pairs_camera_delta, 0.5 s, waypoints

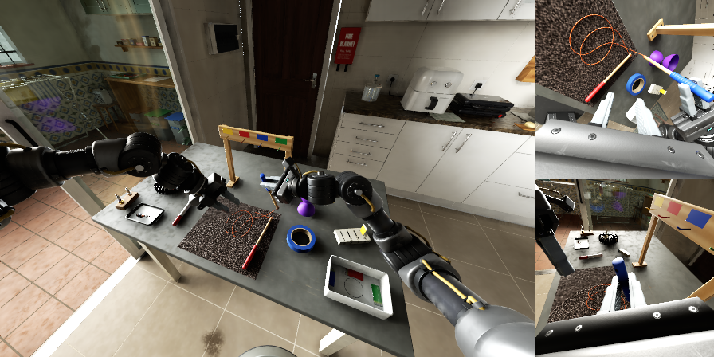R -6 13 624, -72 -7 69, 48 -77 42, 14. L -122 89 592, 59 52 62, 77 -60 -23, 37. Base. Camera 663, 0 -76 -65

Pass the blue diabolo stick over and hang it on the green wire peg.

R: position x=+18 y=-48 z=+30 rotation rx=-14.1 ry=+14.8 rz=+25.8 grip=-14 | L: position x=+1 y=+71 z=-5 rotation rx=+19.5 ry=-1.2 rz=+19.3 | base forward=+0 left=+0 turn_left=+0.0
